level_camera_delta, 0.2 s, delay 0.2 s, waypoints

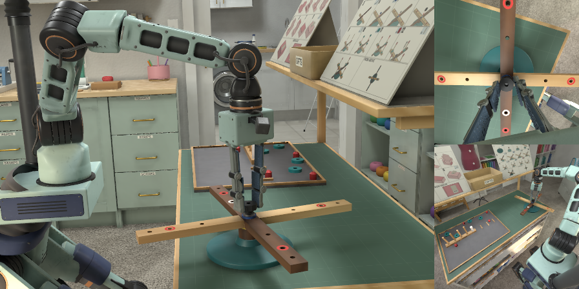R 50 345 996, 0 100 0, -83 0 -55, 33. Base. Camera 1204, -1 22 97, 100 4 0

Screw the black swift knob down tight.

R500500500500523500489 B500501499
